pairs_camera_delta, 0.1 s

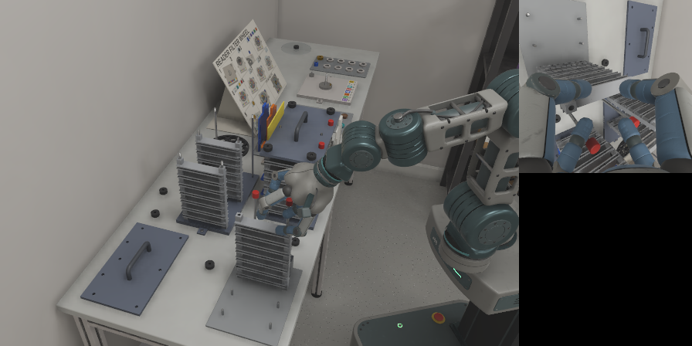R 36 87 1034, -57 52 64, -32 -85 41, 54, tips 0 -36 157, 36 0 158, 0 37 157, -37 0 158. Base. Camera 951, 1 -79 -62

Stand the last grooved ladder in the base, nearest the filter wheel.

position x=+0 y=+8 z=+7 rotation rx=-0.1 ry=+0.1 rz=-0.2 grip=-1 index index_x=+1 index_y=+0 index_z=-1 middle middle_x=+0 middle_y=+0 middle_z=+0 ring ring_x=+0 ring_y=+0 ring_z=+0 | base forward=+0 left=+0 turn_left=+0.0
